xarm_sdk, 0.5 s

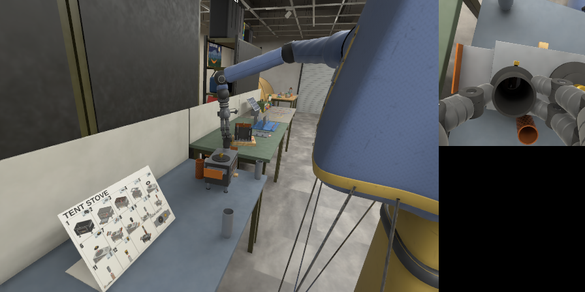R 707 -594 318, -16 -3 -99, -26 97 2, 40, tips 0 -31 176, 15 31 178, -15 32 178. Base. Camera 182 664 721, 39 -85 -34, -90 -43 5
arm.set_servo_cartesian([706.9, -594.1, 318.2, 179.1, -9.3, -164.7])
arm.set_gripper_position(226)
arm.move_thumb(0.0, -31.3, 175.9)
arm.move_index(15.2, 31.5, 177.9)
arm.move_middle(-15.2, 31.8, 177.7)
base.move(0.0, 0.0, 0.0)

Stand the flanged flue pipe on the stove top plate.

arm.set_servo_cartesian([706.3, -594.1, 302.6, 179.1, -9.3, -164.7])
arm.set_gripper_position(144)
arm.move_thumb(0.0, -4.6, 166.1)
arm.move_index(15.2, 9.7, 171.7)
arm.move_middle(-15.2, 10.1, 171.6)
